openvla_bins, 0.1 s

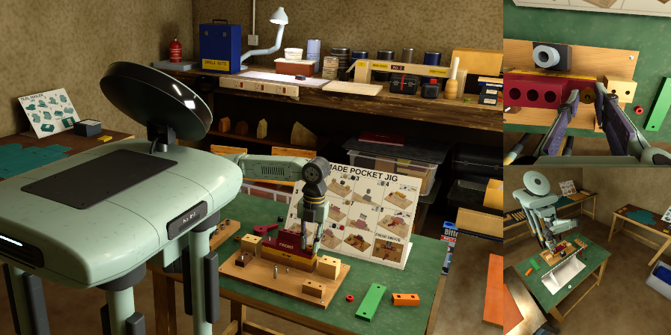R 181 237 1463, -2 93 37, 92 16 -36, 25. Base. Camera 1691, 2 -93 -36

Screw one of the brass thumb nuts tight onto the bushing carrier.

128 128 128 127 165 142 33 128 128 128
